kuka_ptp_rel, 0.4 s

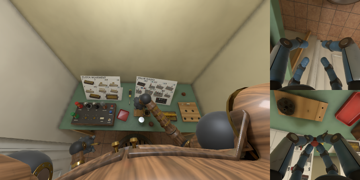R joints -56 -19 29 129 6 -94 -15, 462 -116 147, 30 10 -95, 66 70 28, 19, tips 0 -20 179, 19 0 178, 0 18 178, -19 0 179. L joints 4 -47 15 129 4 -72 28, 213 391 35, 15 16 -98, -72 -66 -22, 59, tips 0 40 179, 39 0 179, 0 -39 179, -39 0 179. Torso joints 560. Base. Camera 99 -13 991, 53 -10 -84, -19 -98 0

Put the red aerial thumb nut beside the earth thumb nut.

R: PTP_REL {A1 -2.47, A2 12.97, A3 -2.20, A4 -8.17, A5 -3.61, A6 -5.50, A7 2.44}
R: GRIP(3.6)
L: GRIP(59.9)
